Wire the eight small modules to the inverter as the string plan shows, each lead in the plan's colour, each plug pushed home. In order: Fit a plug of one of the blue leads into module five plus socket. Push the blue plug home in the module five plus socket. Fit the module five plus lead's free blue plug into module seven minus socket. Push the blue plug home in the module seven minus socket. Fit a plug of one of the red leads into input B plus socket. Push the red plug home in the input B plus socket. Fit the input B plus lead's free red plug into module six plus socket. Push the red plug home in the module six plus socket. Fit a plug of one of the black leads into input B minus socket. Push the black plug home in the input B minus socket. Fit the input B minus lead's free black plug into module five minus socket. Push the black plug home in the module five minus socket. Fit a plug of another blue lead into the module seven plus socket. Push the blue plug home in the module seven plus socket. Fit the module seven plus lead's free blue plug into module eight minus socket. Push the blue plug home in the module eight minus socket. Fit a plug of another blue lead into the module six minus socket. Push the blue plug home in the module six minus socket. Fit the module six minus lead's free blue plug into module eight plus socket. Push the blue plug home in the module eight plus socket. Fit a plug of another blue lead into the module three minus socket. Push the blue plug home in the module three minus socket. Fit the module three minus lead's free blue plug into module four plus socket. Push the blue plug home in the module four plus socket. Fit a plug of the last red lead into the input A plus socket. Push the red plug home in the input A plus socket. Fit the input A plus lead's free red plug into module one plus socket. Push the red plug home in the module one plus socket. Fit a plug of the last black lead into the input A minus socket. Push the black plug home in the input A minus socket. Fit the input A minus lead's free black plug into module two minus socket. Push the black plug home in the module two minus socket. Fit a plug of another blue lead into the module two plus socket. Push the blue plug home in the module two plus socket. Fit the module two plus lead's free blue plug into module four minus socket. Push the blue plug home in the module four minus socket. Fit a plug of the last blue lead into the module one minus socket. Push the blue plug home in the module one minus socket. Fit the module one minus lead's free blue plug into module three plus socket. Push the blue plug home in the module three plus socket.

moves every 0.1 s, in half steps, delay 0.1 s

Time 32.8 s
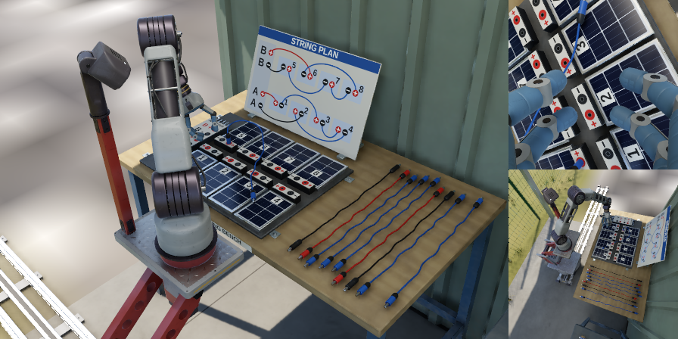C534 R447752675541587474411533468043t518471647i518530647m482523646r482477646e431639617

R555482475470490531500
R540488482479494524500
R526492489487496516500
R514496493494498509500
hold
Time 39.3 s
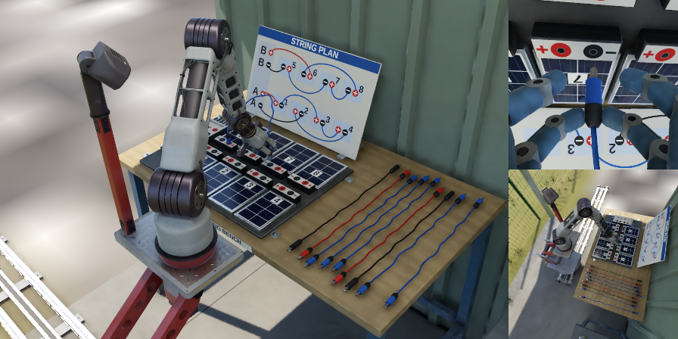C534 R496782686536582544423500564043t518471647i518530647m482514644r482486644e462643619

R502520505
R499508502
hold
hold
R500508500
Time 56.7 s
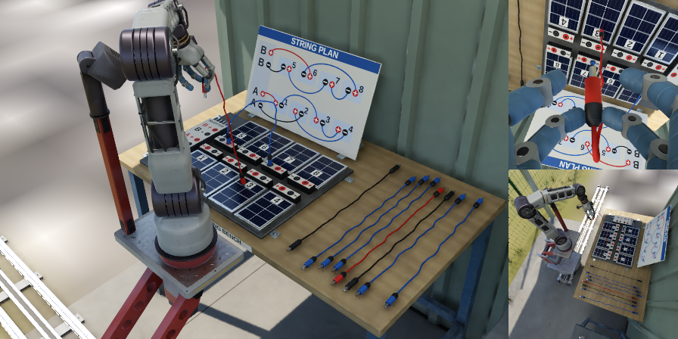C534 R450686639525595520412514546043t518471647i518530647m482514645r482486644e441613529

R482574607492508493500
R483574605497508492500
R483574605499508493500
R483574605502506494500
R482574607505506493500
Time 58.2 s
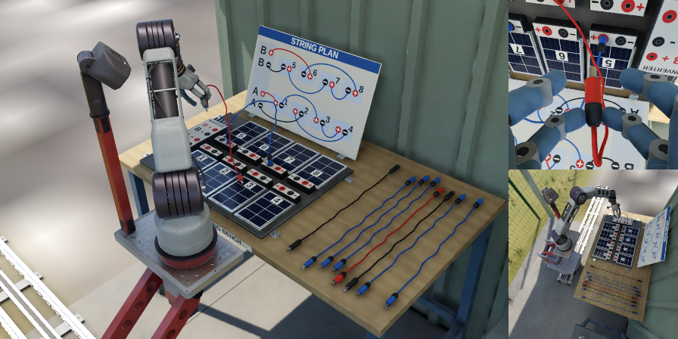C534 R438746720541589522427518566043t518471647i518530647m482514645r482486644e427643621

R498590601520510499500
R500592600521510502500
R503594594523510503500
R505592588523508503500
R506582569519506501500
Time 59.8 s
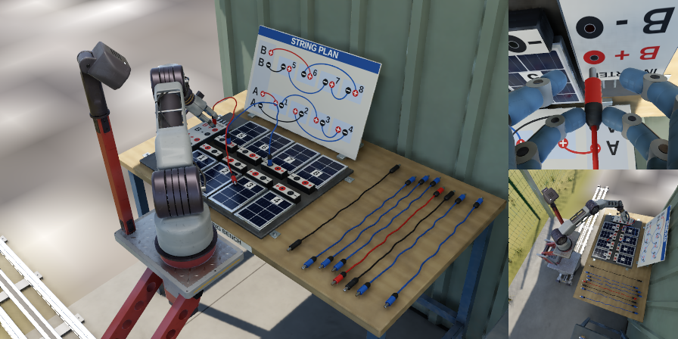C534 R439786754543582537436499577043t518471647i518530647m482514645r482486644e425690648

R498510499
R500508500
R500508500
R500508500
R500506500
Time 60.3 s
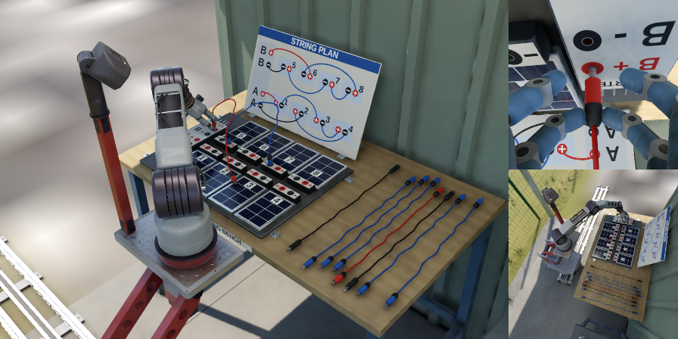C534 R438790754543582538436498577043t518471647i518530647m482514645r482486644e424692649

R500504500
hold
hold
hold
hold
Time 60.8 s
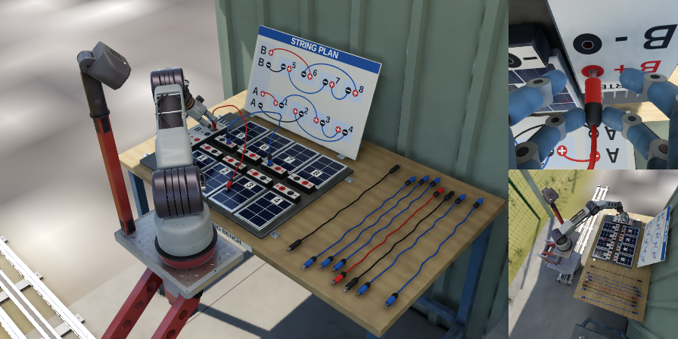C534 R439790754543582538436498577043t518471647i518530647m482514645r482486644e424693649

hold
hold
hold
R500506500
R500512500
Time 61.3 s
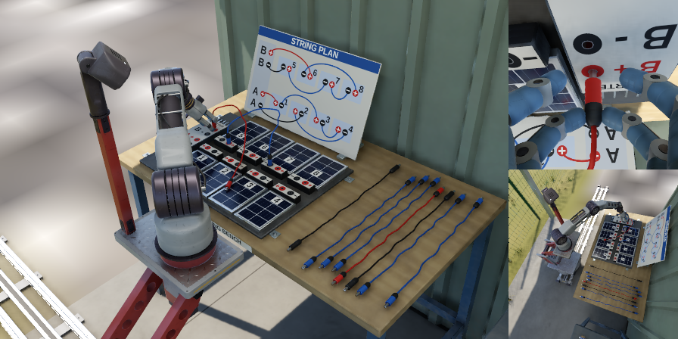C534 R439790754543582538436498577043t518471647i518530647m482514645r482486644e425693649

R500516500
R500516500
hold
hold
hold
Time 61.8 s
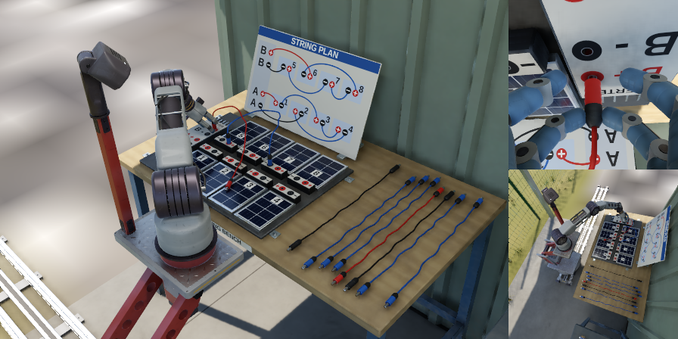C534 R438792754543582538436498577043t518471647i518530647m482514644r482486644e424694649

Rm500502499r500498499
Rm500510499r500490499
Rm500509498r500491498
Rm500509498r500490498
R500500500m500506501r500494502
Rm500502503r500498504
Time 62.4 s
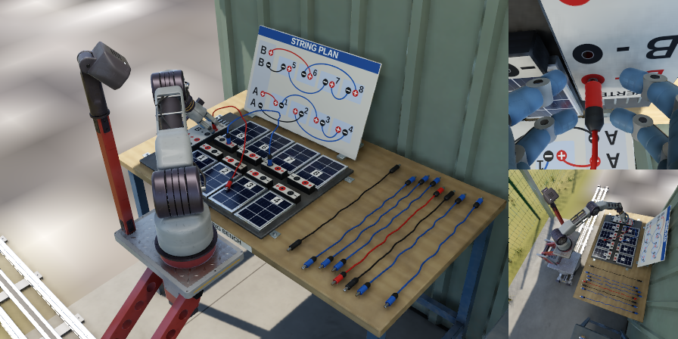C534 R439793754543582538436498577043t518471647i518530647m482523642r482477642e424695649

Rm500499504r500502504
Rr500503502
hold
hold
hold
R499480502498500499500
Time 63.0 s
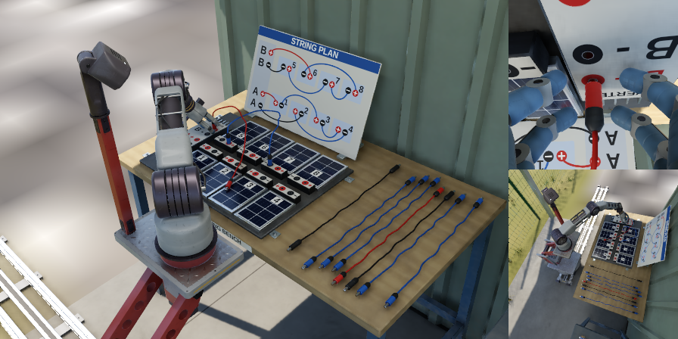C534 R439793754543582538436498577043t518471647i518530647m482523646r482477646e424695649

R498462504497500497500
R499466502
hold
hold
hold
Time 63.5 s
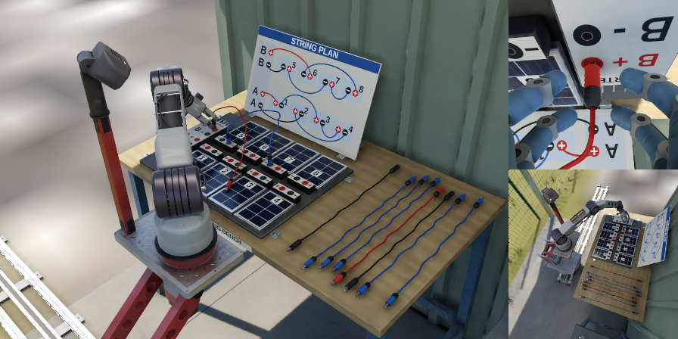C534 R438788755544582537436500577043t518471647i518530647m482523646r482477646e424693649

Rm500491500r500510501
Rm500480493r500520493
Rm500480493r500520493
Rm500481491r500519491
Rm500482490r500518490
Rr500518490
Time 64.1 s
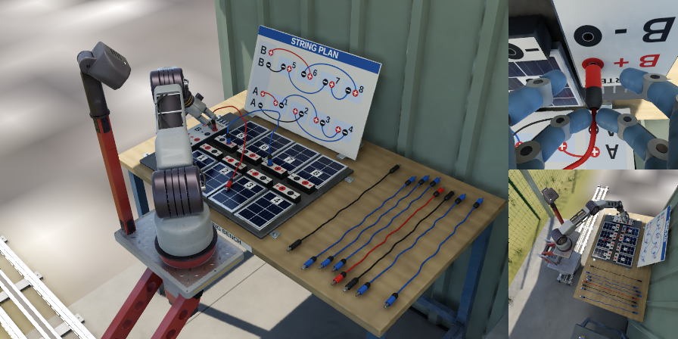C534 R439788755544582537436500577043t518471647i518530647m482509642r482492642e424693649

Rm500482490
Rr500518490
Rm500482490
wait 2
R501506503
R503516503
R504522502r500518490
R503530499m500482490
R503534499r500518490
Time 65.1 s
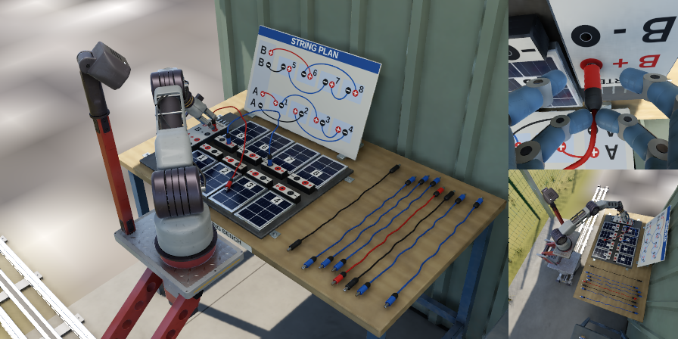C534 R439789755544581538436500576043t518471647i518530647m482509642r482492642e424694649

R503538499
hold
R502528496
R500514496
R500498496
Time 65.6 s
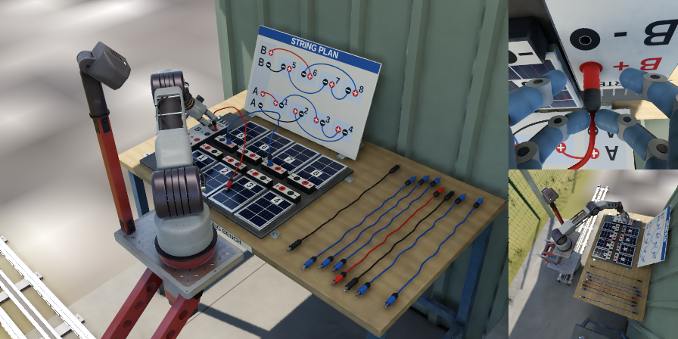C534 R439791756545581538436500577043t518471647i518530647m482508641r482490641e424696649

R500496496
hold
hold
hold
Rm500482490
hold
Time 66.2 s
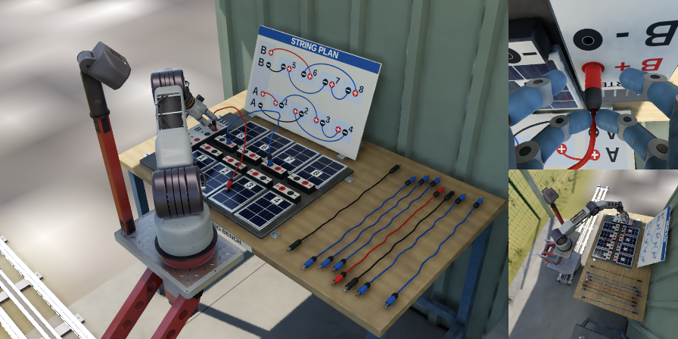C534 R439790755544582537436500577043t518471647i518530647m482508641r482491641e424694649

Rm500499499r500499504
Rm500510499r500486505
Rr500486505
Rm500516503
Rm500510505
Rm500504504
Rm500500503
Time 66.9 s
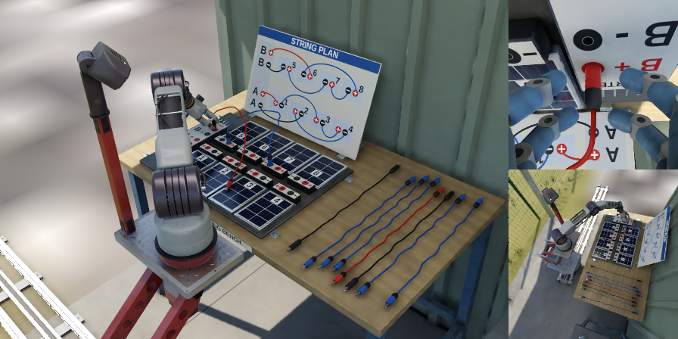C534 R439790755544582537436500577043t518471647i518530647m482523643r482478647e424694649

hold
hold
hold
R487482488
R475464477498498499500
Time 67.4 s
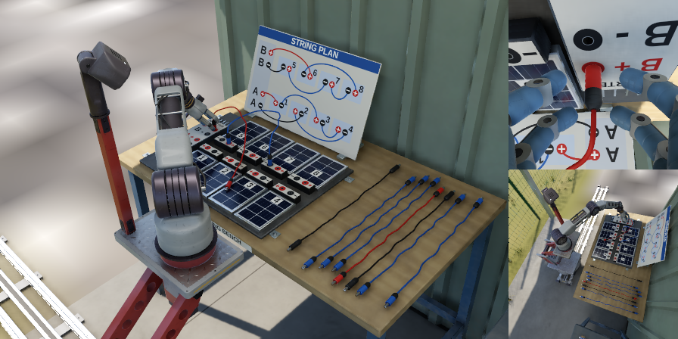C534 R439790755544582537436500577043t518471647i518530647m482523646r482478647e424694649

R464450462493494497500
R464454451485488494500
R460452434471478491500
R458454422460470488500
R460456417453466487500
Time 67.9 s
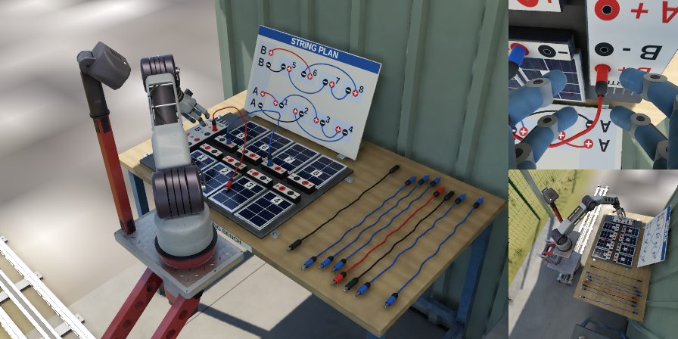C534 R430778742544584531427514567043t518471647i518530647m482523646r482478647e420679643

R460456417453462489500
R462456418452460491500
R462456418453460494500
R467454415452462496500
R479454414451462499500
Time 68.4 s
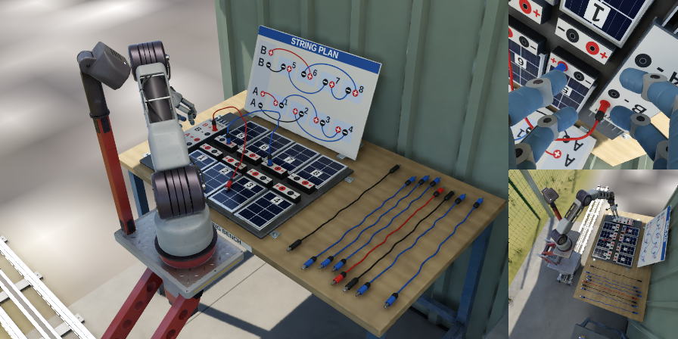C534 R420767720544589511413540528043t518471647i518530647m482523646r482478647e415665635

R495452412449464503500
R517452412448466507500
R543454416446468510500
R566458423446472517500
R582464432448478522500
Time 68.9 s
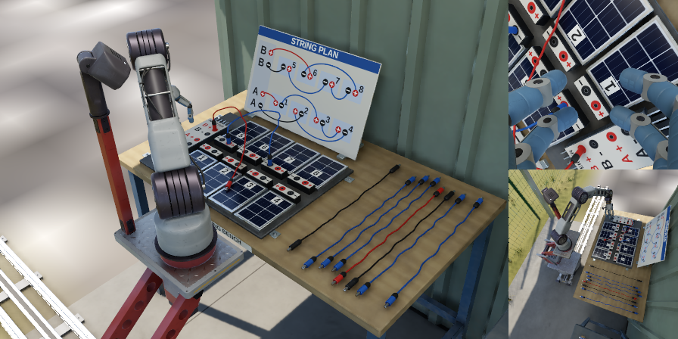C534 R423755698540590485409537481043t518471647i518530647m482523646r482478647e418652627

R589470441451482525500
R583478454459484526500
R572484462468488526500
R552488474478492521500
R535492482486496514500
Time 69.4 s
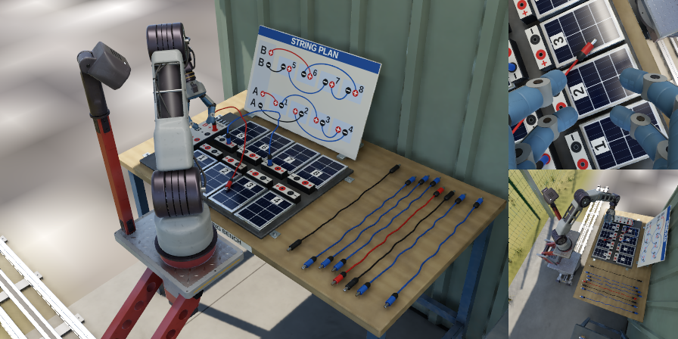C534 R443748684524588459409506459043t518471647i518530647m482523646r482478647e433648626

R517494490491498507500
hold
R500500500500500500500
hold
hold
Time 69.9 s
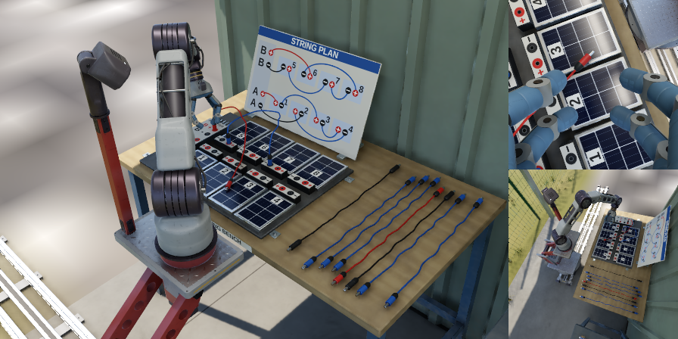C534 R446747682521587455409500458043t518471647i518530647m482523646r482478647e437648627

R513516501496510498500
R525534502490522498500
R542558502485534500500
R549570501483544500500
R560584501479550498500
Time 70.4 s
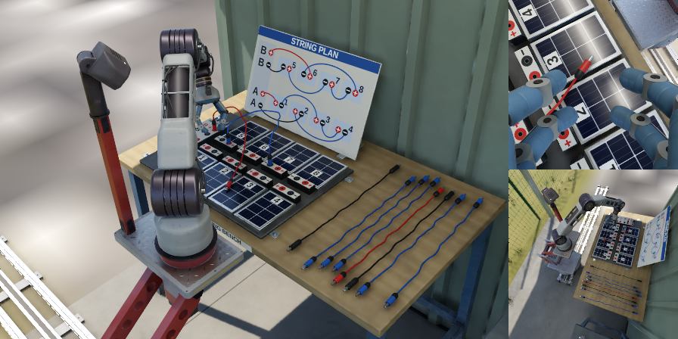C534 R451755682513583446403498474043t518471647i518530647m482523646r482478647e441655632

R560590501477552499500
R555596498477550499500
R546596493477546499500
R530588491478536500500
R517574490480528501500
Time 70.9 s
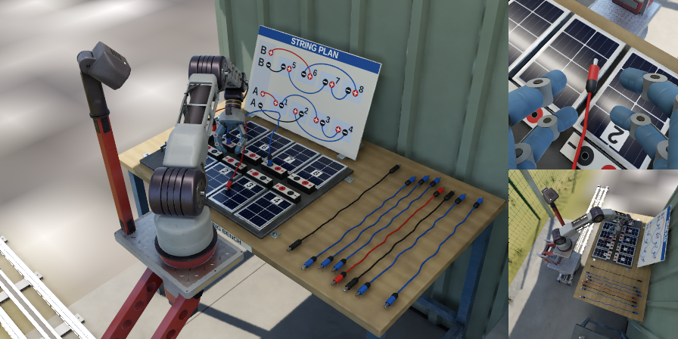C534 R464778681486570430402498518043t518471647i518530647m482523646r482477647e457682645

R506554491487520501500
R500538494491512501500
R500518496496506500500
hold
R500500500
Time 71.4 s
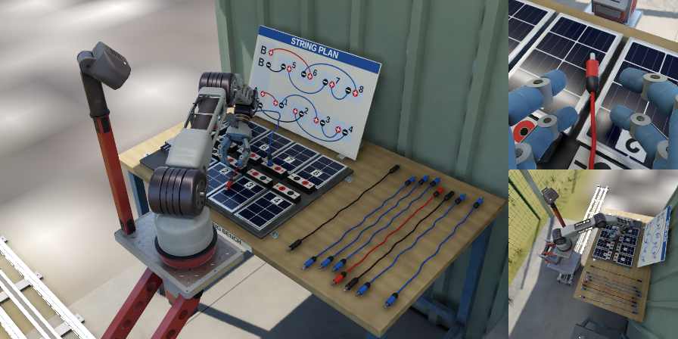C534 R465789679476562425405500530043t518471647i518530647m482523646r482477647e463697648

hold
hold
hold
R497514490
R496528479
R493536469
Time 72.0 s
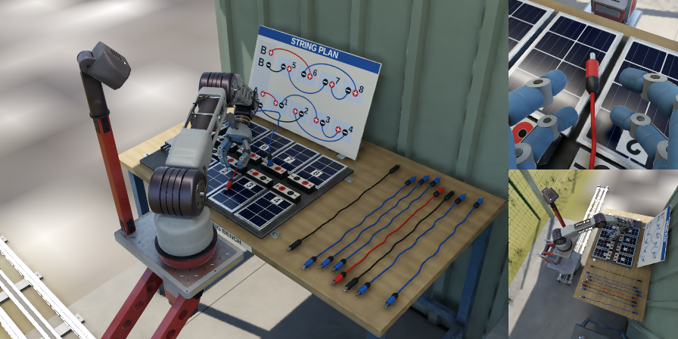C534 R465790678476562426405500530043t518471647i518530647m482523646r482477647e463697648

R492534467
R490526466
R489516468501498498500
R491508475
R493504480
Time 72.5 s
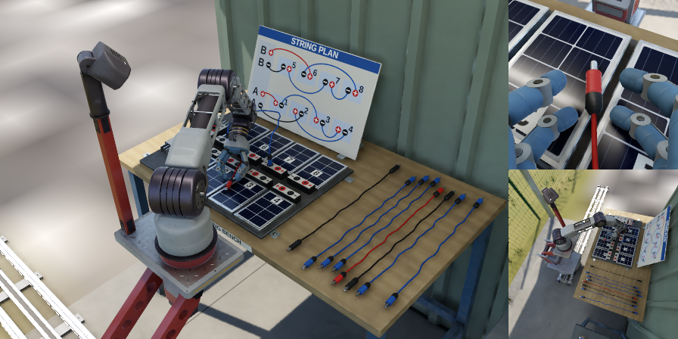C534 R462797670477563426405500530043t518471647i518530647m482523646r482477647e462694648

hold
hold
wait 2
Rm500491500r500509500
Rm500480493r500520493
Rm500480493r500520493
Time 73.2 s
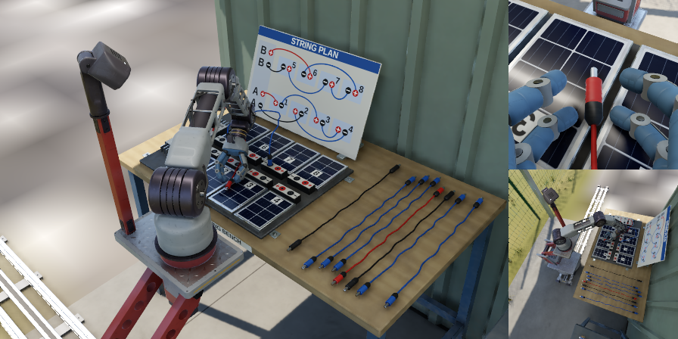C534 R462797668477563426405500530043t518471647i518530647m482522646r482478647e462692647

Rm500481491r500519491
Rm500481491r500519491
hold
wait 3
R502476501505504504500
R505454504510508506500
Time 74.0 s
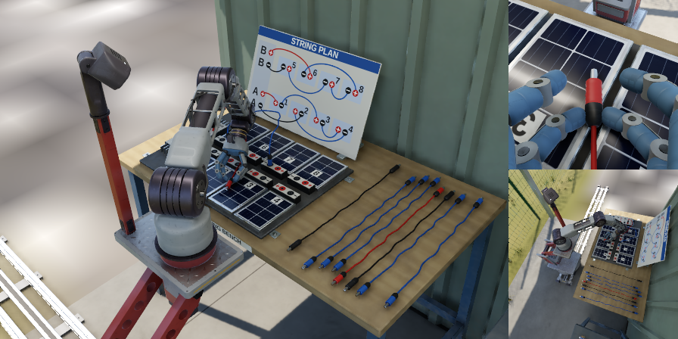C534 R462797668477563426405500530043t518471647i518530647m482514645r482486645e462692647

R510446506526516511500
R511456509539522516500
R515458511548528515500
R514464514551530512500
R513466516553532507500
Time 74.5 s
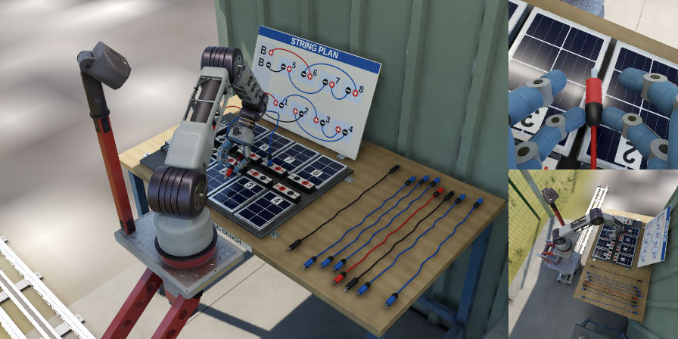C534 R464786671458578453412479543043t518471647i518530647m482514645r482486645e469672638

R512466518554532500500
R512464522553532491500
R513466527554530485500
R512468533550528477500
R513472538547526469500
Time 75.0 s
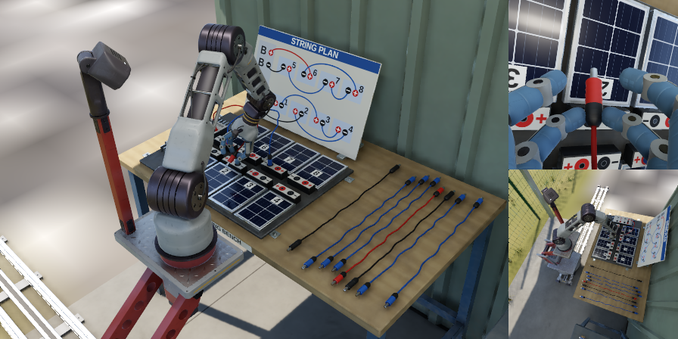C534 R467777678457590505424461551043t518471647i518530647m482514645r482486645e472649621

R514476545544524462500
R519482549540522456500
R521492554531520450500
R522502558524518447500
R517510554517516453500
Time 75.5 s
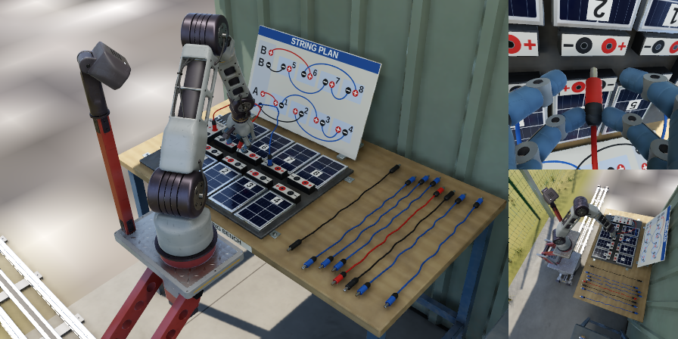C534 R474773691496591541421472555043t518471647i518530647m482514645r482486645e462638613

R515516543510514461500
R514520536504512465500
R512532533498512467500
R511544532499510471500
R509548525499506480500
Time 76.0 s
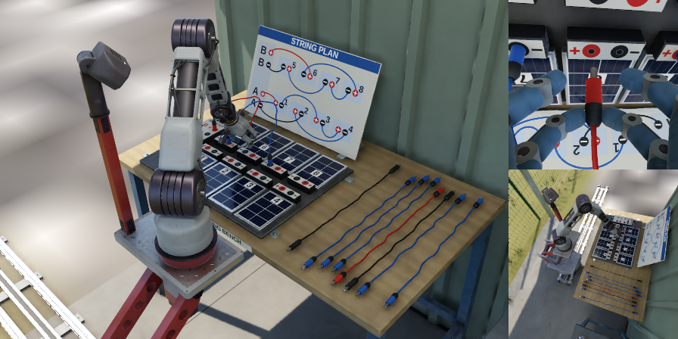C534 R479779701531585543422496563043t518471647i518530647m482514645r482486645e453644622

R507540514
R504522506
R501508503500500500500
hold
hold
